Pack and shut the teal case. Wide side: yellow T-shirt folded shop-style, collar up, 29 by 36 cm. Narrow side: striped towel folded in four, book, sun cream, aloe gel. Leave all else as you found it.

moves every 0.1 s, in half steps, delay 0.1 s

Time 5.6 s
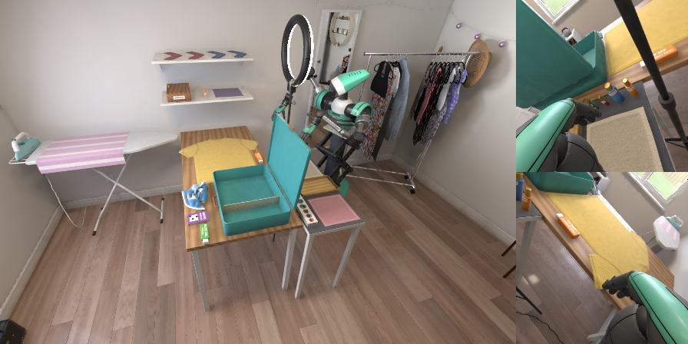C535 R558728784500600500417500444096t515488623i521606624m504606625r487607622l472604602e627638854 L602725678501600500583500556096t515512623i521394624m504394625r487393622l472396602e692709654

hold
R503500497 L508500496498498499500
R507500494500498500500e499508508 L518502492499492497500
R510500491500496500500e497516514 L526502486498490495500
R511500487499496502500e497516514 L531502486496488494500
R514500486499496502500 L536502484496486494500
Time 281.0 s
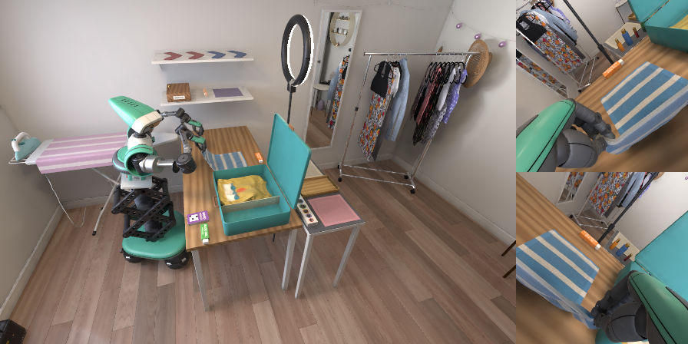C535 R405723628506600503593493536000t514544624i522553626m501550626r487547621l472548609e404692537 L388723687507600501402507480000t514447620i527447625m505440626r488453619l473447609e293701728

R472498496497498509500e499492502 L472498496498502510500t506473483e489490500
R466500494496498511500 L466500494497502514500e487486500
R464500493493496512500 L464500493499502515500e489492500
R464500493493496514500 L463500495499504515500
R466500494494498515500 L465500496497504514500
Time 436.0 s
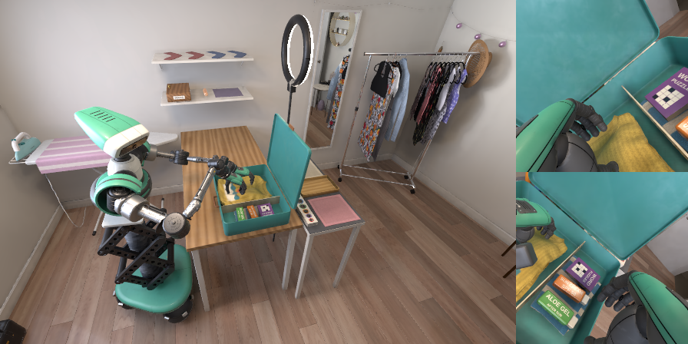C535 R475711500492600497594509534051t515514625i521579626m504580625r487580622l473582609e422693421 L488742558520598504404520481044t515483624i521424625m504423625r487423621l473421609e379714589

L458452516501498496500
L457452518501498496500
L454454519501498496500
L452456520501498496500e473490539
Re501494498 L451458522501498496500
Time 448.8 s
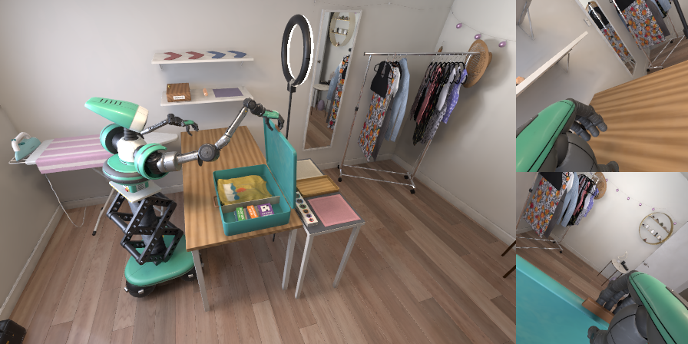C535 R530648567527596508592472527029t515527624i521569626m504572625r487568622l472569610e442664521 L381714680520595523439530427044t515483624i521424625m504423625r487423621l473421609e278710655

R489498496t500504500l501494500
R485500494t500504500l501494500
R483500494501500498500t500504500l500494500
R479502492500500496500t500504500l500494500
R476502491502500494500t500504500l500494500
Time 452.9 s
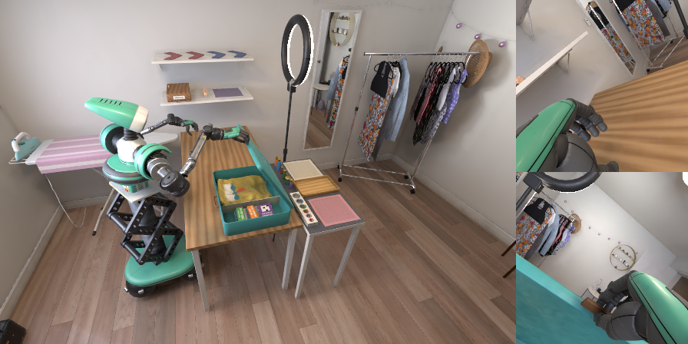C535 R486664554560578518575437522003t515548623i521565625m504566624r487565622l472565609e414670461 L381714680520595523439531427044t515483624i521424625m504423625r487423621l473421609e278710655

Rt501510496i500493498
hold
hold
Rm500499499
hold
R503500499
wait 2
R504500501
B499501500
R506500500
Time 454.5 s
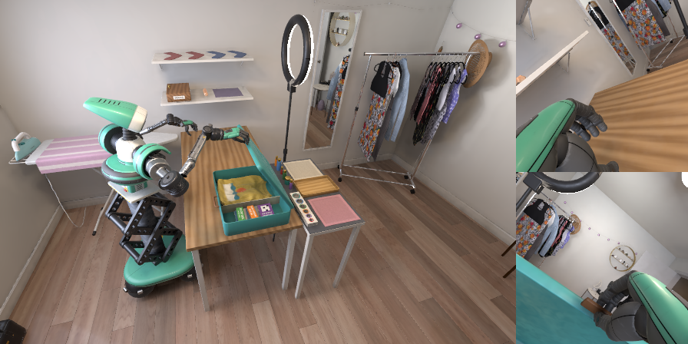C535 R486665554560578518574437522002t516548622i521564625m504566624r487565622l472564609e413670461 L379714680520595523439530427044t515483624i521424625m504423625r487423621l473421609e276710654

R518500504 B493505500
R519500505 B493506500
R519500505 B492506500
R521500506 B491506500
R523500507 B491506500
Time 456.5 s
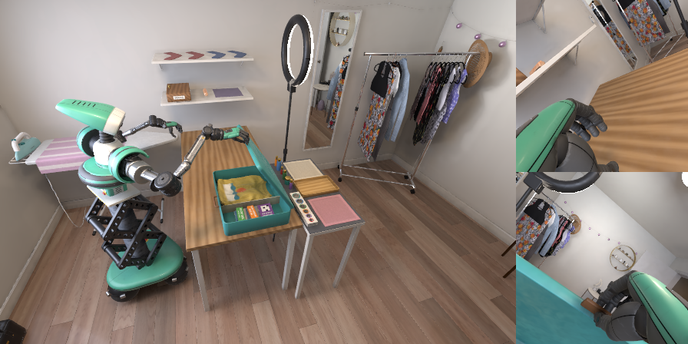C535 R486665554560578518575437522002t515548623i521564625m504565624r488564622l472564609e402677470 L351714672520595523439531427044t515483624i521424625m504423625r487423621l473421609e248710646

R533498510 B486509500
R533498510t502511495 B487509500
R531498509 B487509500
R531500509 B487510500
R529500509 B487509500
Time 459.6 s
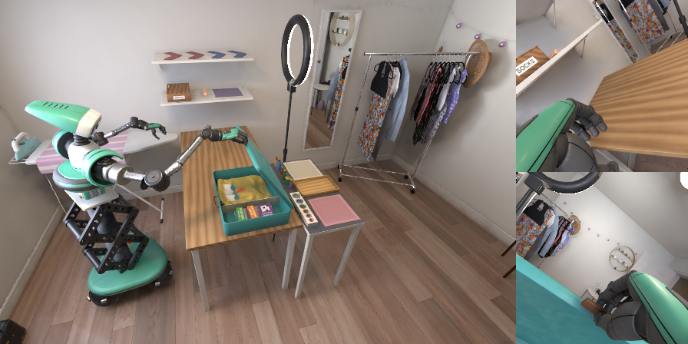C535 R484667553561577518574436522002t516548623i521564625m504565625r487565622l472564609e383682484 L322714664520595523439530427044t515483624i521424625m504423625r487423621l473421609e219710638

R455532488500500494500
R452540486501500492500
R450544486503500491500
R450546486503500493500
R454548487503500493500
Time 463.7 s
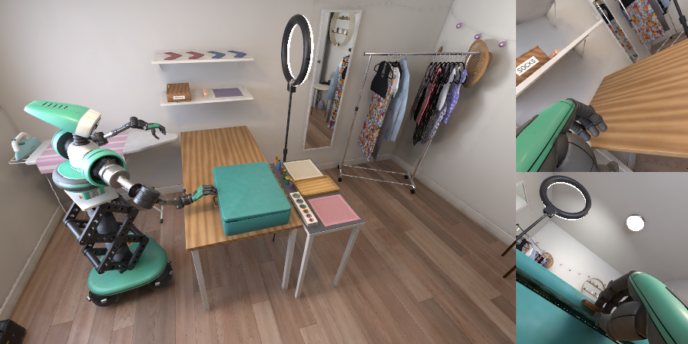C535 R438749540589537527535407510003t516548623i521565625m504567625r487565622l472564609e375694466 L322713663520595523439531427044t515483624i521424625m504423625r487423621l473421609e219710638

R506516500
Rm500496499
hold
hold
R506516500t503522488i499486496m501493498r501494498
R506518500497500507500t505533479i499479493m501489496r501493498
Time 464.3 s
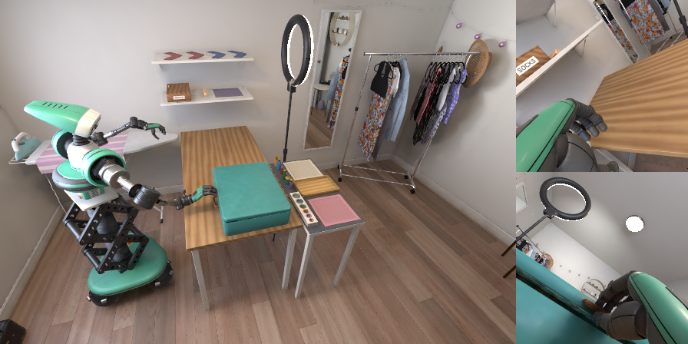C535 R438749540589536527535407510003t516549623i521566625m504567625r487566622l472564609e375695467 L322713663520595523439531427044t515483624i521424625m504423625r487423621l473421609e219710638

R504522500496500511500t505533478i499478493
R504522500496502511500t505533478r501493498
R504524500496502511500
R506524500496502511500i499479493
R506522500496500511500
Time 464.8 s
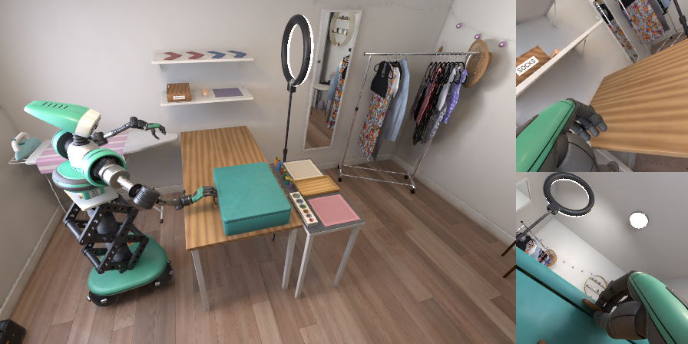C535 R438752540588540526539408512003t516549623i521566625m504567625r487566622l472564609e375695466 L322713663520595523439531427044t515483624i521424625m504423625r487423621l473421609e219710638

R506520500498500512500
hold
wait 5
R504514500498502506500
R504508500499502504500
R502502501499500504500
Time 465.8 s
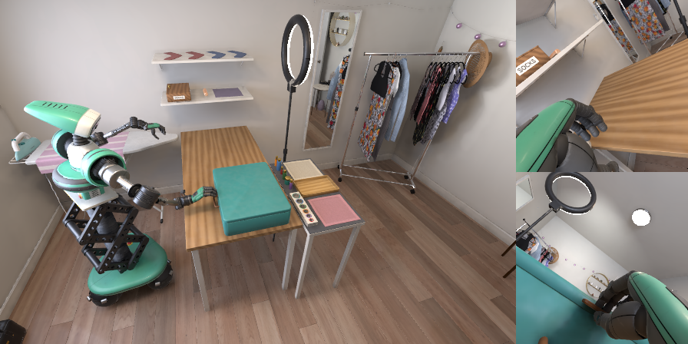C535 R438752540587542526540409512003t516549623i521566625m504567625r487566622l472564609e375694466 L322713663520595523439531427044t515483624i521424625m504423625r487423621l473421609e219710638

R500498500499500502500
R500494500
R500492500
hold
Rt505536476m500492497
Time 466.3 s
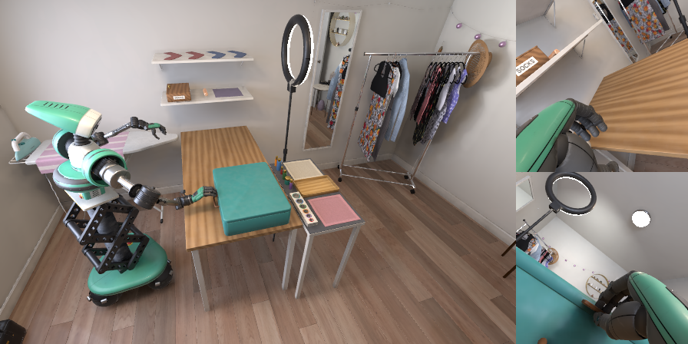C535 R438752540587542526540409513003t516548623i520564625m504566624r488564622l472564609e375694466 L323714664520595523439530427044t515483624i521424625m504423625r487423621l473421609e220710638

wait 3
R498494499
R496492499
R496490499
hold
Ri500483494m500493498r500496499
hold
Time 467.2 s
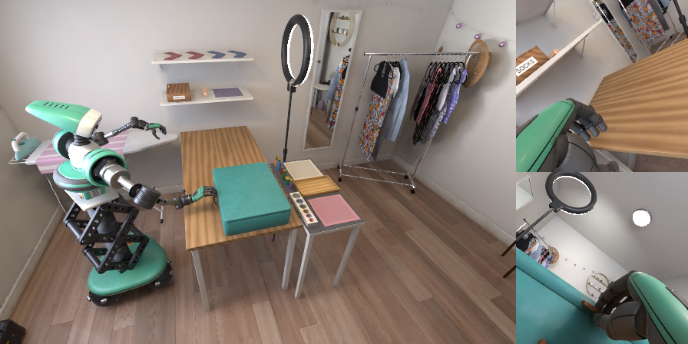C535 R438751540587542526540409513003t516546623i521563625m504564624r487563621l472564609e375693466 L323714664520595523439530427044t515483624i521424625m504423625r487423621l473421609e219710638

Rt505536477m500494498r500497499
Rt502519491i500492498m500497499r500499500
R496494499t499500500i499500500m500501500r501500500
Rt500499500i499501500r500501500l500501500
Rt500500499i499503500m500503500r500502500l500502500
R496498499t500501499i500503500m500503500r500503500l500503500
R494498498t500501499i500504500m500504500r500504500l500504500
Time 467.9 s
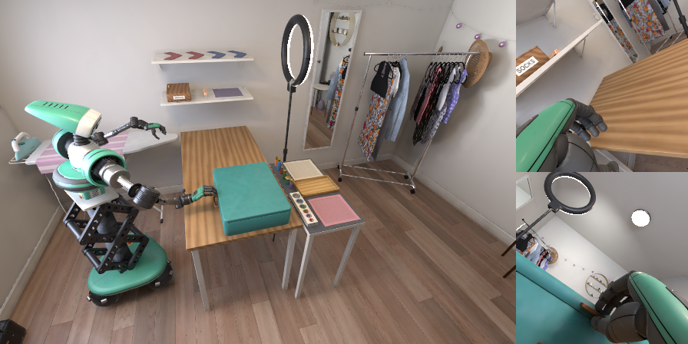C535 R438750540587542526540409512010t516541625i520564625m504566624r488564622l472565609e374693466 L322714664520595523439530427044t515483624i521424625m504423625r487423621l473421609e219710638

R487496495499500502500t500487499i501510500m500509500r500509500l500509500
R476494489499500504500t500476499i501515501m500514501r500511500l500514500
R464492482498500506500t500471499i500518501m500517501r500513500l501514501
R453488476497500509500t499478500i500517501m500517501r500515500l501513500
R456478464494498515500t500489500i500510500m500510500l501507500
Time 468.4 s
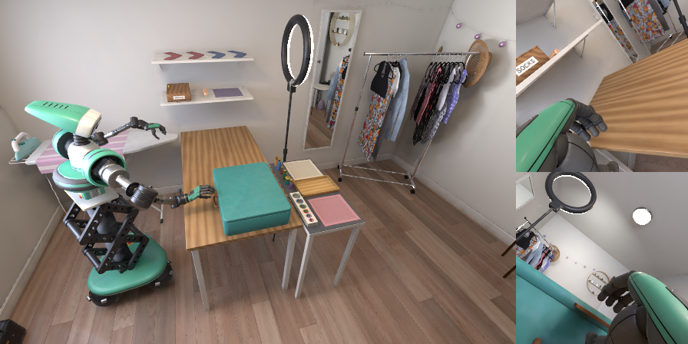C535 R432749537585545525543411513055t515515624i521584626m504584625r488579622l472583610e374690463 L322714664520595523439530427044t515483624i521424625m504423625r487423621l473421609e219710638

R468464454495498519500i500502500m500503500r500505500
R478454449493496523500i500498499m500498499l500501500e457408450
R487452450491496524500i500496500m500496500r500499500
R489452449490496526500i500497500m500496500
R491452450492496527500
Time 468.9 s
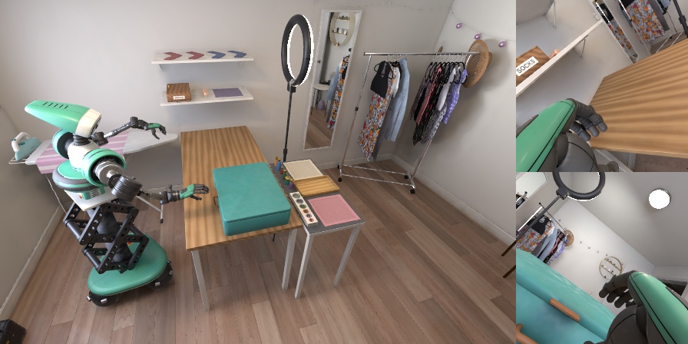C535 R424739524574563524560423520065t515508624i521587626m504588625r488587622l473588609e364669452 L322713663520595523439531427044t515483624i521424625m504423625r487423621l473421609e219710638

R494450449493496525500
R493452450491496524500
R493456455492496522500
R494462459494498521500
R495468468496498518500
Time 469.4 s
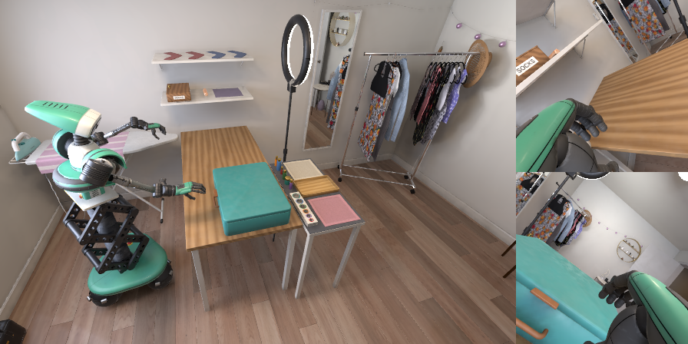C535 R422727511556580520575440528064t515508624i521586626m504586625r488586622l473588609e344645446 L322714663520595523439530427044t515483624i521424625m504423625r487423621l473421609e219710638

R496478477496498511500
R499486485498498506500e474490497
Re487500495
hold
hold
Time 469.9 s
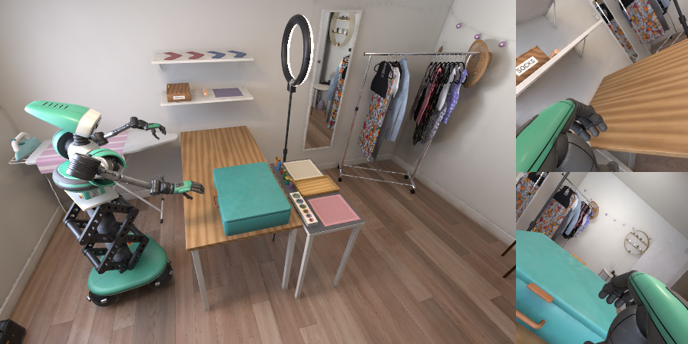C535 R421723506550585519579447530064t515508624i521586626m504586625r488586622l473588609e334638446 L322714663520595523439530427044t515483624i521424625m504423625r487423621l473421609e219710638

hold
hold
hold
R500504500
hold
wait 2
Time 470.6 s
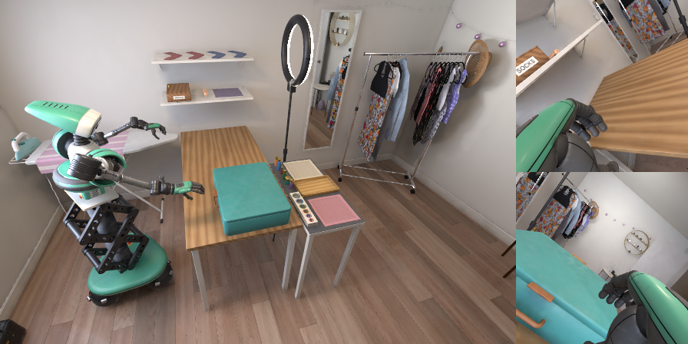C535 R421724506550585519579447530064t515508624i521586626m504586625r488586622l473588609e334638446 L322714663520595523439530427044t515483624i521424625m504423625r487423621l473421609e219710638

hold
hold
hold
hold
hold
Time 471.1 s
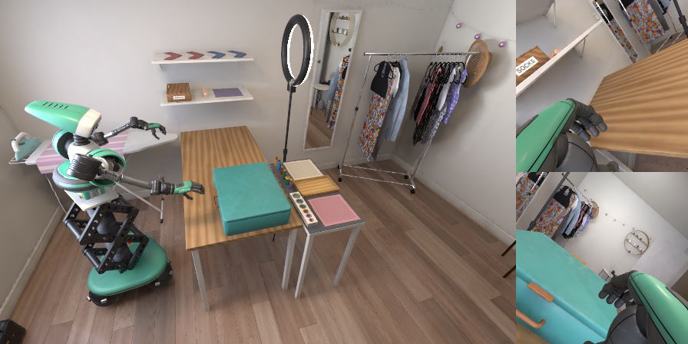C535 R421724506550585519579447530064t515508624i521586626m504586625r488586622l473588609e334638446 L322714663520595523439530427044t515483624i521424625m504423625r487423621l473421609e219710638

hold
hold
hold
hold
hold
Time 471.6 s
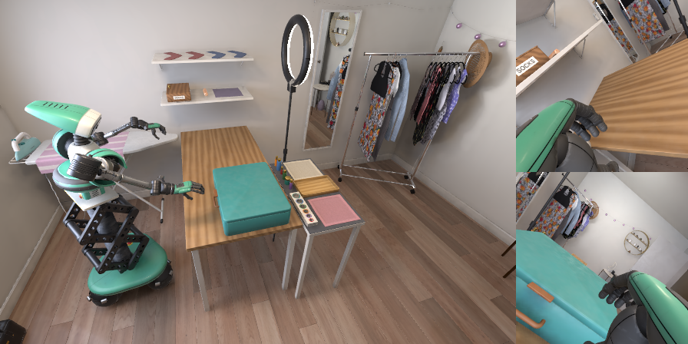C535 R421724506550585519579447530064t515508624i521586626m504586625r488586622l473588609e334638446 L322714663520595523439530427044t515483624i521424625m504423625r487423621l473421609e219710638

done
